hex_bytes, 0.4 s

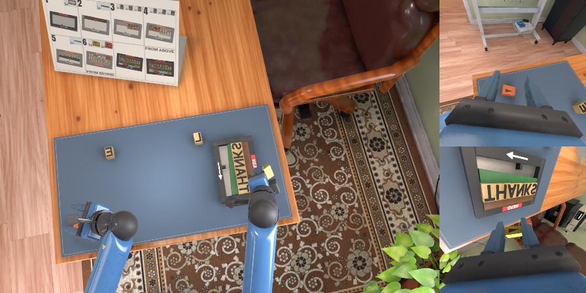R 127 1368 367, 6 77 64, -39 -57 72, 35. L -411 1361 241, -77 61 19, 23 0 97, 54. Base. Camera 2211, 0 95 32, 100 0 0

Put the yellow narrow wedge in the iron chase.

8628AB8A59767C41B7AB08008008008008008006CE800800800
